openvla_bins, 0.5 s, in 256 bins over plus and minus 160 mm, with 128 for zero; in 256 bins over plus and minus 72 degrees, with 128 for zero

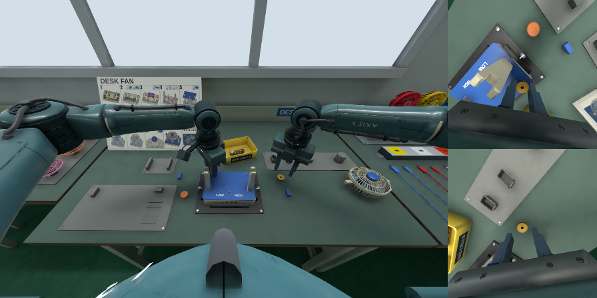R 206 69 510, 0 75 66, 81 38 -44, 39. L -43 74 504, 0 74 67, -55 -56 62, 24. Base. Head 0 42. Camera 449, 0 -74 -67

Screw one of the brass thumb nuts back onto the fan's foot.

128 128 128 128 128 128 90 128 128 128 128 116 117 78 128 128 128 128 128
